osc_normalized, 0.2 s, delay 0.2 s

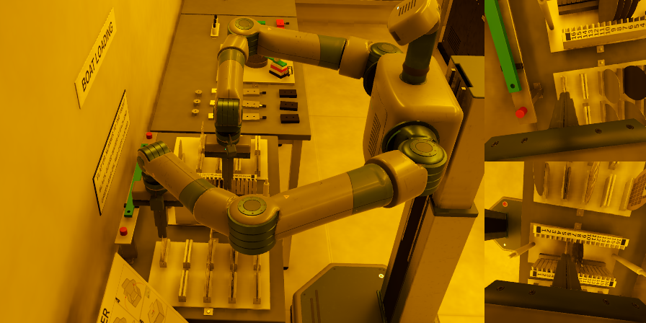R 528 -2 105, 0 -1 -100, 100 0 0, 0. L 696 197 99, 0 0 -100, -100 0 0, 0. Base. Camera 476 1219 1191, 1 -77 -63, -100 -2 2

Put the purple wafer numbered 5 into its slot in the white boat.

[0.000, 0.000, 0.000, 0.000, 0.000, 0.000, 0.89, 0.000, 0.000, 0.000, 0.000, 0.000, 0.000, 1.00, 0.000, 0.000, 0.000]
